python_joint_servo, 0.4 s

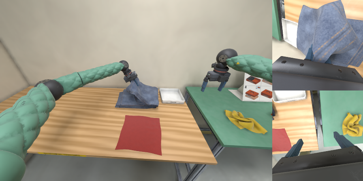R joints 95 67 -87 103 -87 96 -149, 748 -461 1082, -1 0 -100, 10 -100 0, 105. L joints 83 29 -84 73 105 -70 -140, 954 45 975, 0 -49 -87, 0 87 -49, 21. Torso joints 672. Base. Head 3 33. Camera 155 1 1451, 83 4 -55, 5 -100 0
right.servo_j([1.650, 1.166, -1.524, 1.806, -1.520, 1.679, -2.598])
right.gripper.move(0.105)
left.servo_j([1.444, 0.504, -1.461, 1.281, 1.832, -1.225, -2.441])
left.gripper.move(0.021)
torso.move(0.672)
base.move(0.000, 0.000, 0.000)
head.move(0.052, 0.574)

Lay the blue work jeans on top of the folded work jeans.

right.servo_j([1.652, 1.166, -1.524, 1.806, -1.519, 1.681, -2.597])
left.servo_j([1.448, 0.528, -1.488, 1.286, 1.838, -1.214, -2.450])
left.gripper.move(0.014)
torso.move(0.671)
